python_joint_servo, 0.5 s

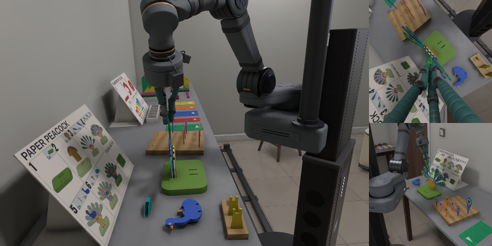R joints -65 -17 25 84 -49 103 -81, 253 447 252, 26 -26 -93, -71 -71 0, 8. Torso joints 723. Base. Camera -268 940 476, 64 -70 -32, -75 -66 -4
arm.servo_j([-1.140, -0.302, 0.433, 1.461, -0.862, 1.798, -1.415])
arm.gripper.move(0.008)
torso.move(0.723)
base.move(0.000, 0.000, 0.000)

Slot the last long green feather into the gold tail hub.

arm.servo_j([-1.133, -0.307, 0.431, 1.485, -0.849, 1.768, -1.396])
arm.gripper.move(0.005)
